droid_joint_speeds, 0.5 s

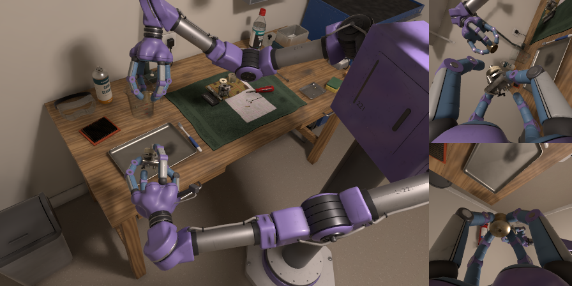R joints 46 29 78 118 -147 -42, 688 -364 316, 20 49 -85, -40 83 39, 41, tips 0 -31 178, 30 0 178, 0 29 178, -31 1 177. L joints 52 -9 31 -127 101 121, 727 -129 255, -4 -100 -1, -93 4 -36, 38, tips 0 27 176, 60 0 179, -2 -30 178, -59 0 178. Camera 782 438 993, -27 -61 -75, -95 30 10

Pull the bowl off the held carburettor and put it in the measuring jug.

[0.25, 0.06, -0.55, -0.53, -0.22, 0.46, 0.86, 0.000, 0.000, 0.000, 0.001, 0.003, -0.001, 0.000, 0.000, 0.000, 0.000, -0.002, 0.000, 0.07, -0.01, -0.01, -0.15, 0.04, -1.09, 0.88, 0.000, 0.000, 0.000, 0.000, 0.000, 0.000, 0.000, 0.000, 0.000, 0.000, 0.000, 0.000]
